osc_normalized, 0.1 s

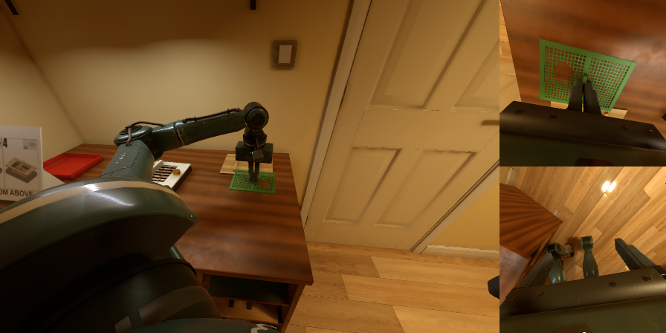R 384 -162 167, 0 0 -100, 0 -100 0, 110. L 420 370 69, 0 1 -100, -59 81 1, 5. Base. Head 45 34. Camera 92 63 415, 59 58 -56, 71 -71 0

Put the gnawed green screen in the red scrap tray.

[0.000, 0.000, 0.000, 0.000, 0.000, 0.000, -1.00, 0.000, 0.000, 0.030, 0.000, 0.000, 0.000, 0.99, 0.000, 0.000, 0.000, 0.000, 0.000]
